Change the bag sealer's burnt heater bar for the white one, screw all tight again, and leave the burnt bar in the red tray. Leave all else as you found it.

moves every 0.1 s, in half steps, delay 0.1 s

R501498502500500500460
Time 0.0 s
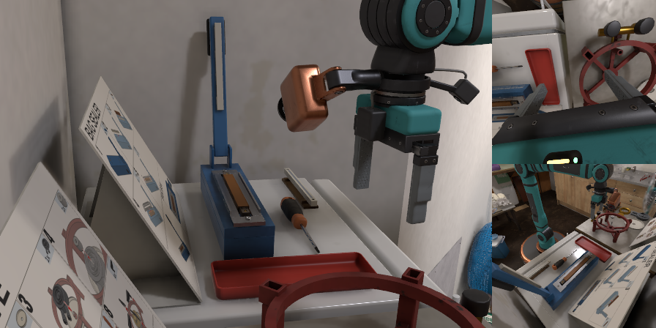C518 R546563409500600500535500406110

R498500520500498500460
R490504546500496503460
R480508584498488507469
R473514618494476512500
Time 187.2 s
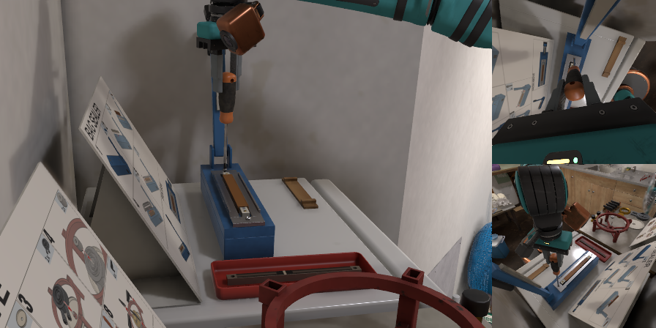C518 R490547513500600504583498556031

R502500499498640507500
R503500500498642507500
R503500500498644507500
R503500500498642507500
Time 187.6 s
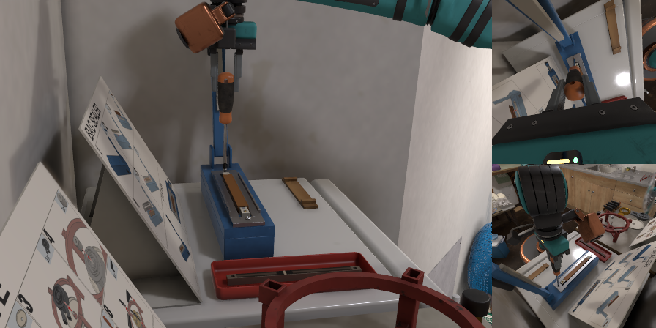C518 R490547514499600504599501485031

R502500499499642506500
R502500499499642506500
R503500500498644504500
R503500500499644506500
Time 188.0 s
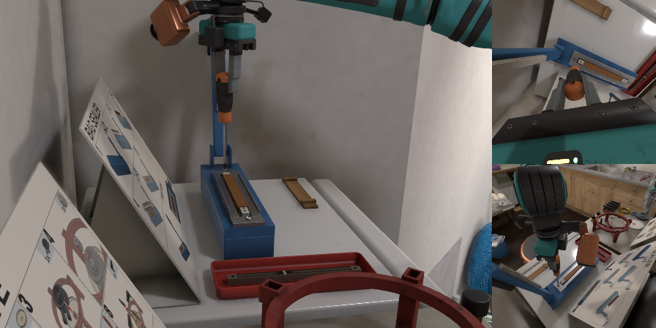C518 R490547514499600504559503419031

R503500500498644507500
R504500499499642506500
R504498499499636506500
R504492499498606504500
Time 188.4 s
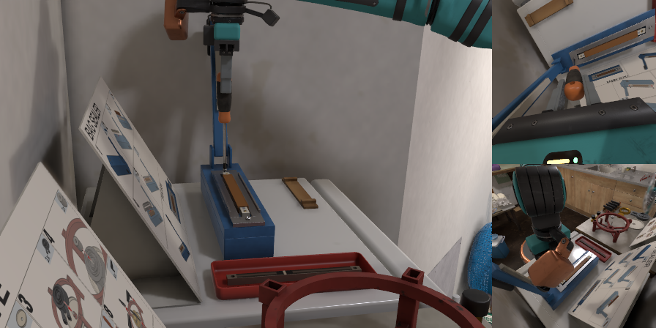C518 R490547514499600503484503401031

R503486498500560503500
R503486498500486500500
R502488496500422497500
R502494499502378496500
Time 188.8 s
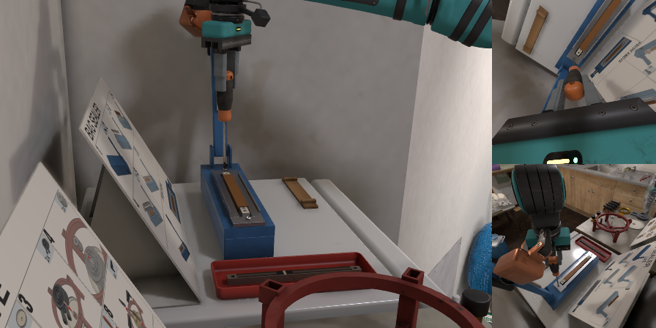C518 R490545514499600503458503409031

R500496497502360496500
R502496499502356496500
R503496498502356496500
R503496498501354494500
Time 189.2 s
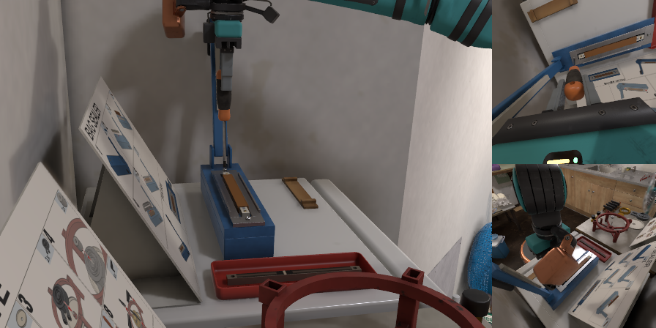C518 R490545514499600504532504405031

R503496498501354494500
R503496498501352494500
R503496498501354494500
R505496496501354494500
